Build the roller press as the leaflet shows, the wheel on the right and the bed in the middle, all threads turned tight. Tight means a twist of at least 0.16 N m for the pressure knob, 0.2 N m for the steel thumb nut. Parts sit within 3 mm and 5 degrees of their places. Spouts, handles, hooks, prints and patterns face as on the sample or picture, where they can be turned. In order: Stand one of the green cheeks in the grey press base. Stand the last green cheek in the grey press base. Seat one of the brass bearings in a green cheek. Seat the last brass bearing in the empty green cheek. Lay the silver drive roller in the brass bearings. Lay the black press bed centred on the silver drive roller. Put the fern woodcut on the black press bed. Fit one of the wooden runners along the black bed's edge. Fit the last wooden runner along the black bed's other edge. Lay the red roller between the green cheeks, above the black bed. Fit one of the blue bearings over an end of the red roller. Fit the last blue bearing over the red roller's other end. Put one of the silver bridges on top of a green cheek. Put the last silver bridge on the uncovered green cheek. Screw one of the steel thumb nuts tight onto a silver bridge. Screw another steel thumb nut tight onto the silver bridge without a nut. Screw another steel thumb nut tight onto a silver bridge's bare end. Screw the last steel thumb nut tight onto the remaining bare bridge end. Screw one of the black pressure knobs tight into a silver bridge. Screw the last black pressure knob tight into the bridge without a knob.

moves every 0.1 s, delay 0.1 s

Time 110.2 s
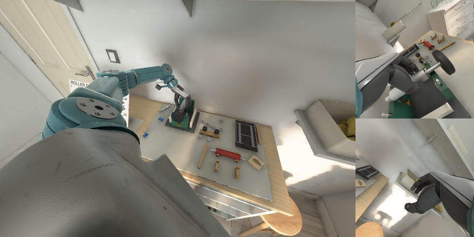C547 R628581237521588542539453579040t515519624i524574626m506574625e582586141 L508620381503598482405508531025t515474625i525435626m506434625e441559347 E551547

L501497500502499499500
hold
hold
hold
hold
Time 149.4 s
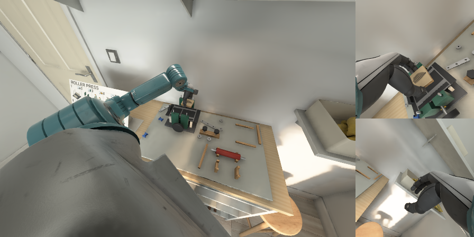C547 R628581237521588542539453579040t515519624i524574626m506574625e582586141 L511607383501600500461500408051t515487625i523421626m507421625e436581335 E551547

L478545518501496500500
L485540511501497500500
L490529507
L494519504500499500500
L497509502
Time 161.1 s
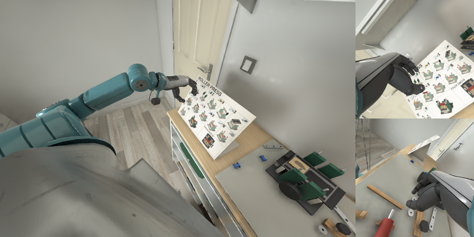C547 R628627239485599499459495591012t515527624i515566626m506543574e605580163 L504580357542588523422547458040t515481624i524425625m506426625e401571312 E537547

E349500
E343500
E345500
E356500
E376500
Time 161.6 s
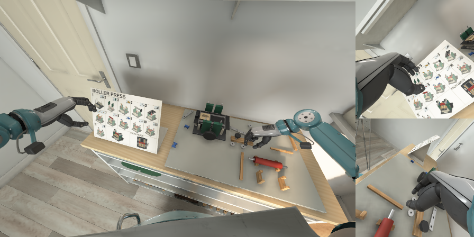C547 R572627336491599488403495524012t515527624i515566626m506543574e617580271 L402581312508588547485547413040t515481624i524425625m506426625e374571203 E485547

E402500
E434500
hold
hold
hold
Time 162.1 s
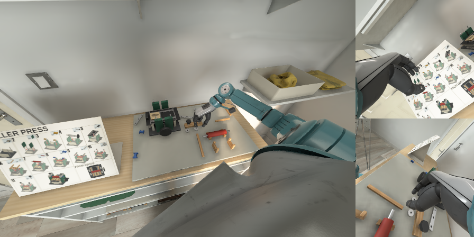C547 R531627354496599486401495489012t515527624i515566626m506543574e595580309 L380581272491588546516547413040t515481624i524425625m506426625e391571160 E464547

hold
hold
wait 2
R500510500
R499521501
R499528501
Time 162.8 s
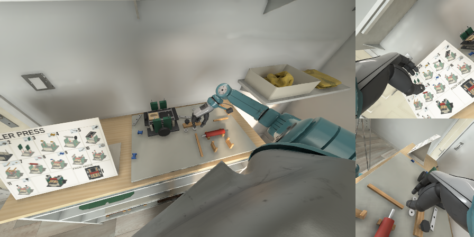C547 R529630355496599485401495488012t515527624i515566626m506543574e594580310 L379581271491588546517547413040t515481624i524425625m506426625e392571159 E464547

R499528501
R499523500
R499516500
R499508500
hold
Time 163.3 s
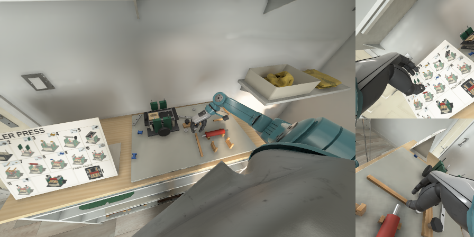C547 R529642355496599485401494488012t515527624i515566626m506543574e590586309 L379581271491588546517547413040t515481624i524425625m506426625e392571159 E464547

R500500500
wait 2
R501509501500499500500
R502518502
R501520502
R501516501
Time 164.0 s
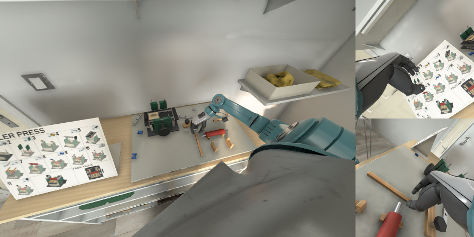C547 R529646355496599485401494487012t515527624i515566626m506543574e588587309 L379581271491588546517547413040t515481624i524425625m506426625e392571159 E464547

R500509500
hold
hold
hold
Rt500505500i500495500
hold
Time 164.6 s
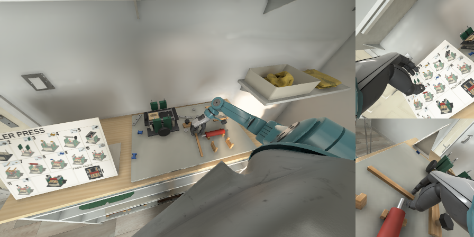C547 R529649356497599486401495487012t515527624i515566626m506543574e587589309 L379581271491588546517547413040t515481624i524425625m506426625e392571159 E464547

Rt500506500i501494500
Rt500506500i501494500
Rt500507500i501494500
R499502499t500508499i501494500
Rt500509499i501494500
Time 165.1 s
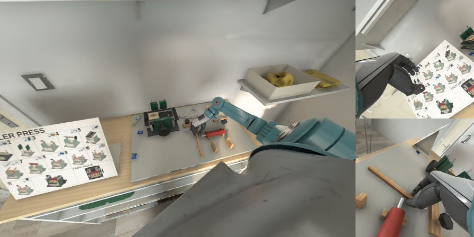C547 R529649356497599486401495487004t515531626i516557626m506543574e587589309 L379581271491588546517547414040t515481624i524425625m506426625e392571159 E464547

Rt500507498i500496499
Rt501511496i501492496m500500498
Rt501516495i502487494m500500497
Rt501517495i502487494m500500497
Rt501518495i502487495m500500497
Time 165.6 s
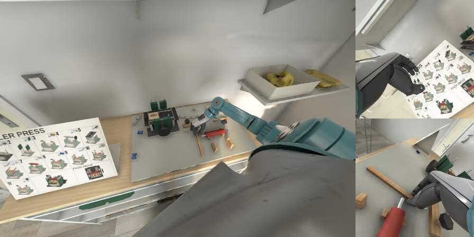C547 R529649356497599486401495487001t515533625i516555625m506543572e587589309 L379581271491588546517547413040t515481624i524425625m506426625e392571159 E464547

Rm500500497
Rm500500497
hold
R499500500t502516495m500500497
R499492500
R498481501500501500500m500500497
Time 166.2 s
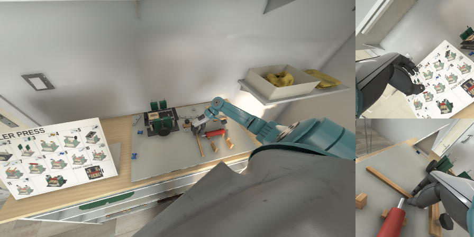C547 R529649356497599486401495487001t515534625i516555626m506544567e587589309 L379580271491588546517547413040t515481624i524425625m506426625e392571159 E464547

R497471503500503500500t501512496i502490496m500500497
R495465504500505500500t501508498i501493498m500501498
R494459506500507500500
R492454508500508500500i501492497
R491450509499508501500m500500501
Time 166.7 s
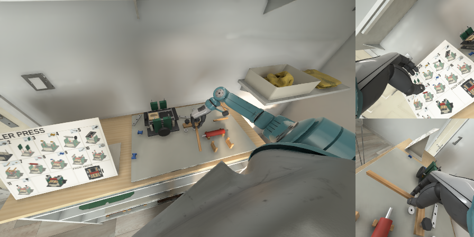C547 R527632358496599486400495495002t515534625i516556626m506544564e591584310 L379580271491588546517547413040t515481624i524425625m506426625e392571159 E464547

R491448510499509501500
R489451512500512500500
R486457514500515500500
R483473516500517500500
R481488518500518500500
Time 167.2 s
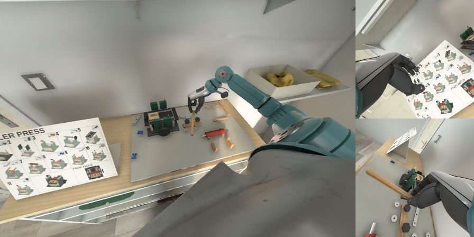C547 R521607364493599487402495517002t515534625i516556626m506544565e593575315 L379581271491588546517547413040t515481624i524425625m506426625e392571159 E464547

R480497519500519501500
R481499519500519501500
R481500519500519500500t502509497
R481500519500519500500t502511497i502490497
R481501519500519500500i502489496m500500499
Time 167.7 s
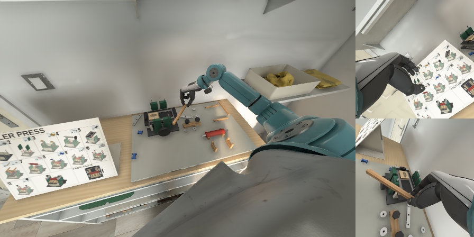C547 R510605375489599490413495549001t515534625i516556626m506544565e587577320 L379580271491588546517547413040t515481624i524425625m506426625e392571159 E464547

R481500519500519500500t502513496i502487495
R481500518501519500500t502514496i502486495m500501498
R481500518501519500500t502515495i502485494
R481501518500519500500t502514496i502486495
R480502519500519501500t502513496i502488496
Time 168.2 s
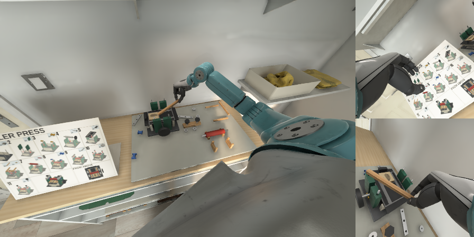C547 R500605385486599494435495576001t515534625i516556626m506545563e576580324 L379580271491588546517547413040t515481624i524425625m506426625e392571159 E464547

R481506518500519500500t502511497i502489497
R482512517500518500500t502513496i502487495
R484517515501516500500t502514496i503486495
R486519513501514500500t502515495i503485494
R489518511501511500500
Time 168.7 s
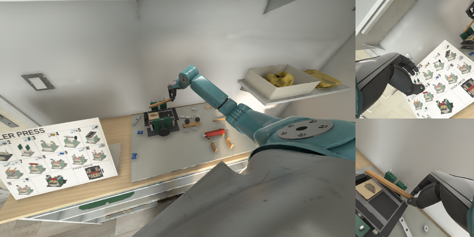C547 R491611394485599499463496593001t515534625i517556626m506545563e562584326 L379581271491588546517547413040t515481624i524425625m506426625e392571159 E464547

R491516509500509500500
R493512506500507500500t502513496i501487495
R495508504501504500500t502509498i500491497
R498504502501502500500t502508498i500493497m500499501
Rt502508498i501492497
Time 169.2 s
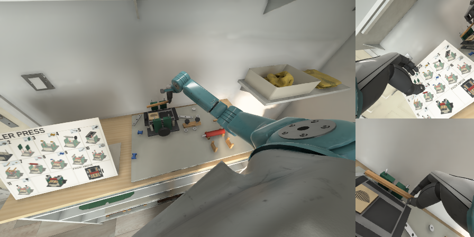C547 R487618398485599501475495597002t515534625i516556626m506545563e554586325 L379581271491588546517547413040t515481624i524425625m506426625e392571159 E464547

Rm500499502
R500500500
hold
hold
R500507500498500499500
R501514501496499499500
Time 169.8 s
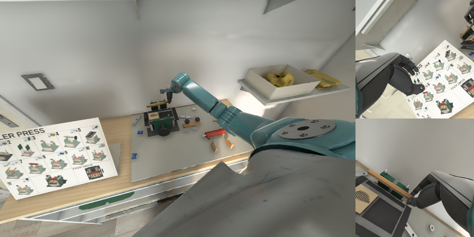C547 R487618398485599501475495597002t516534625i516556626m506544565e553586325 L379581271491588546517547413040t515481624i524425625m506426625e392571159 E464547

R501518501496499499500
R501517501496499499500
R500514501497499499500
R500510500498499499500
hold
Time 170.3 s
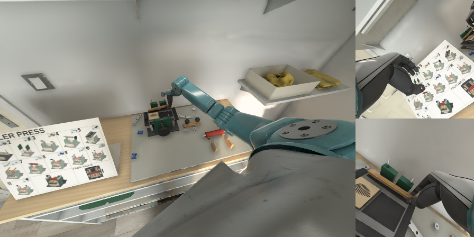C547 R487626398487599494474502596002t516534625i516556626m506544565e551586325 L379581271491588546517547413040t515481624i524425625m506426625e392571159 E464547

R500502500
hold
hold
hold
R502502501
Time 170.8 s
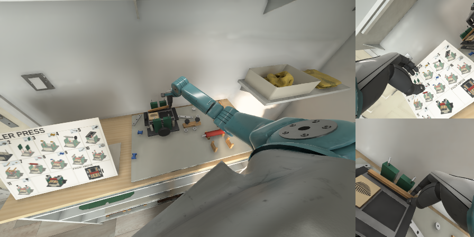C547 R487627398488599494473503596002t516534625i516556626m506544565e551587325 L379581271491588546517547413040t515481624i524425625m506426625e392571159 E464547

R504505501499500501500
R504505500
R503503498
hold
R500501499
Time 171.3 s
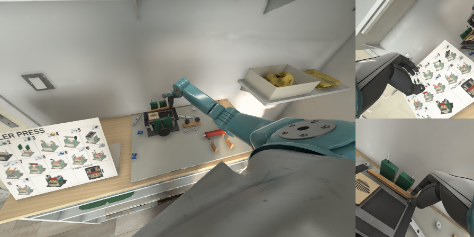C547 R489629398487599493473503596002t516534625i516556626m506544565e552587325 L379581271491588546517547413040t515481624i524425625m506426625e392571159 E464547

R499501502
R498501505
R498500505t500508498
R499501502
R499504498
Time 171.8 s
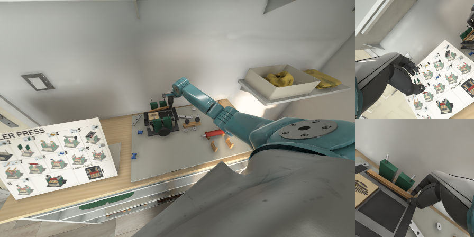C547 R488629399487599493473504596002t515534625i516556626m506544565e550587325 L379581271491588546517547413040t515481624i524425625m506426625e392571159 E464547

R499507496
R498506496
R497503498
R497501500
R499502501
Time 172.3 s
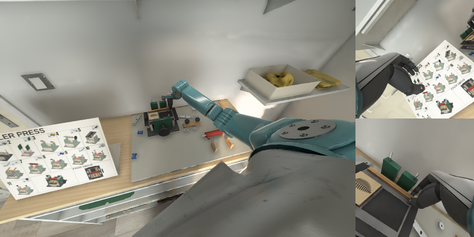C547 R487632398487599493473503596002t515533625i516556626m506544565e550588324 L379581271491588546517547413040t515481624i524425625m506426625e392571159 E464547

R500502500
hold
R500501500
R500501500
Rt501509498i501491497
Ri501490497
Rt501510497i502489496m500501499
Rt501505499i501495499
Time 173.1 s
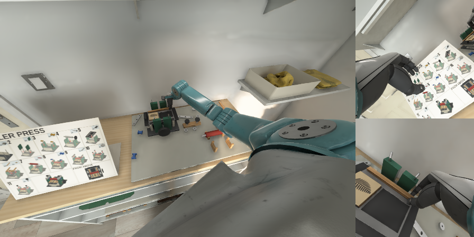C547 R487632398487599493473503596001t515534625i516556626m506544565e550588325 L379581271491588546517547413040t515481624i524425625m506426625e392571159 E464547

Rt500499500i500500499m500499500
Ri500501500m500499501
Rt500498500i500501500
Rt500498500i500502500
Rt500496500i499502500
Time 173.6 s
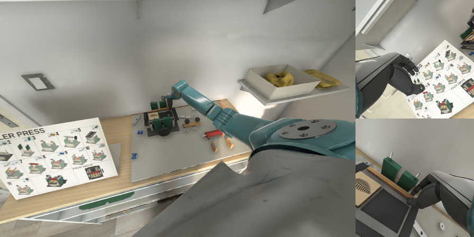C547 R487632398487599493473503596003t515533625i516558626m507544565e550588325 L379581271491588546517547413040t515481624i524425625m506426625e392571159 E464547

R500500500t500493499i499507499m500500502
R500498500i499506499
R500495500i500504500m500498505
R500492500t500501500
R500490500t500503500m500498504
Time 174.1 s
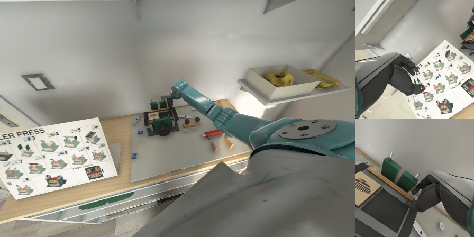C547 R487631398487599493473504596013t515526624i515564625m507543568e550588325 L379581271491588546517547413040t515481624i524425625m506426625e392571159 E464547

R500488501m500500502
R500488501m500500502
R500490500m500501502
R500493500
R500496500
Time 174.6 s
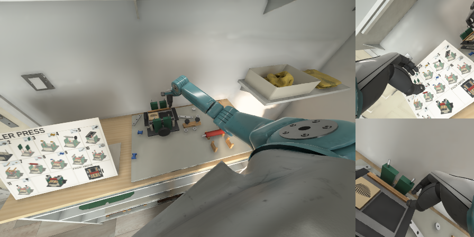C547 R487626398487599493473503596010t515529624i516565626m507542572e550586326 L379581271491588546517547413040t515481624i524425625m506426625e392571159 E464547

Rm500501501
hold
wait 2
Rt500499500i500502500m499500501
Rt500491502i500512502m499501510
Rt500476502i501525502m498515535
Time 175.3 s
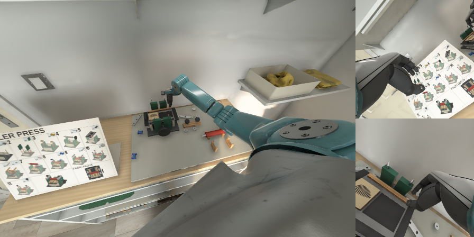C547 R487625398487599493473503596011t515528624i516566626m506543575e550586326 L379581271491588546517547413040t515481624i524425625m506426625e392571159 E464547

Rt500468500i504533499m498537547
Rt500469497i508528497m499557537
Rm502543516
Rm502526501
Rm502512499
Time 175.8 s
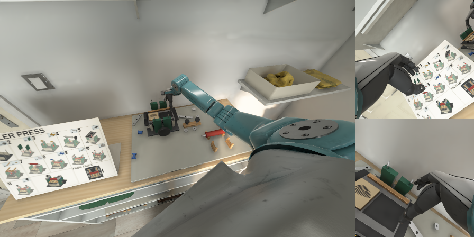C547 R487625398487599493473503596096t515490624i523604625m505597626e550586326 L379581271491588546517547413040t515481624i524425625m506426625e392571159 E464547

hold
hold
R511502500501505500500t500505501i500495500m500492500
R523504501501510500500t500510501i500490500m500488500
R535506501500515500500t500514501i500491500m500488500
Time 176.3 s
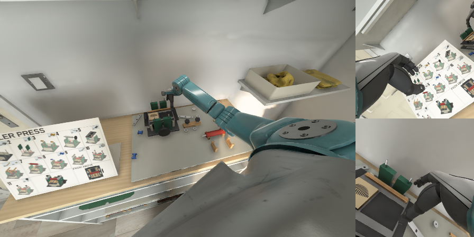C547 R490625398487599494478503598094t515491624i523599626m507601625e552586325 L379581271491588546517547413040t515481624i524425625m506426625e392571159 E464547

R544507501500519500500t500513500i501494498m500488500
R553509501501523500500t500512500i501493499m500488500
R560510502501525499500t500512500i500489500m500488500e532504488
R563510502501527499500t500512500i500487500m500488500
R563510502501527499500t500511500i500488500m500488500
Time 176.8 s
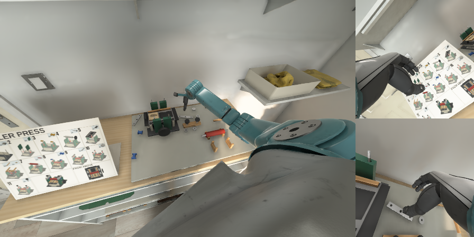C547 R516629399486599501517501599057t515511625i524584625m507582625e566590320 L379581271491588546517547414040t515481624i524425625m506426625e392571159 E464547

R563510502501527500500t500509500i500488500m500488500
R563510502500527499500t500509500i500489500m500495500
R563510502500528499500t500508500i500495500m500495500
R563511502501528499500t500503500i500496500m500496500
R563511502501527499500i500499500m500499500
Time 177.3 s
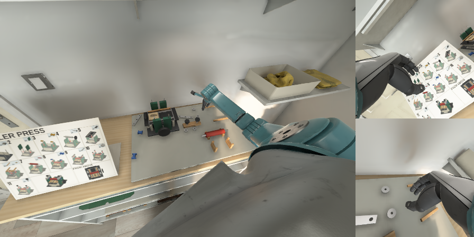C547 R550635400488599509563500578028t515525625i524569625m507569625e577591314 L379581271491588546517547413040t515481624i524425625m506426625e392571159 E464547

R562510502500527498500t500504499i500496499m500498499e508496498
R559509502500526498500t500502500i500499500m500499500e506494503
R555508502501524499500t500504499i500498499m500498499
R546508501500520499500t501508498i499496499m500496499
R537506501500516499500t500499500i500501500m500500501
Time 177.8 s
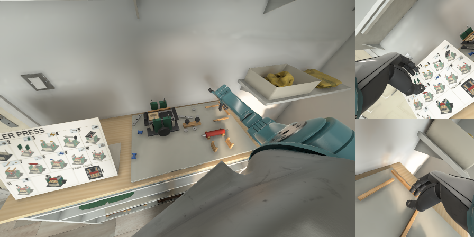C547 R581640401495599514591499541022t515529624i524565625m506566625e581589313 L379580271491588546517547413040t515481624i524425625m506426625e392571159 E464547

R526504501500512499500i500502501m500501501
R518502501500508499500
R509501500500504499500m500501500
hold
hold
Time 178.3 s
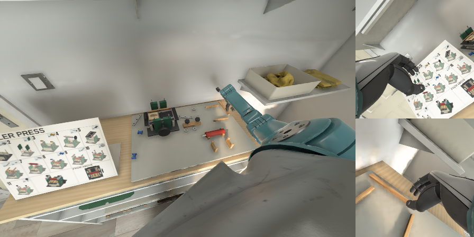C547 R592641401499599514597498526024t515527624i524566625m507566625e580587316 L379580271491588546517547413040t515481624i524425625m506426625e392571159 E464547

hold
hold
R499510501500501500500
R499518501500503499500
R499520501
R499516501
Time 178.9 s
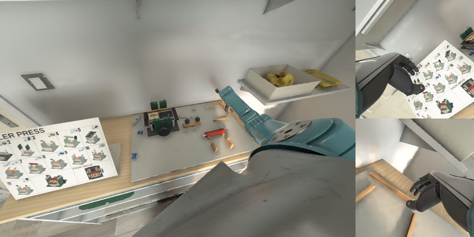C547 R592645402499599514597497524024t515527624i524566625m507566625e577588316 L379580271491588546517547413040t515481624i524425625m506426625e392571159 E464547

R500510500
hold
hold
Rt500502500i500497500m500497500
Rt500505500i500495500m500495500
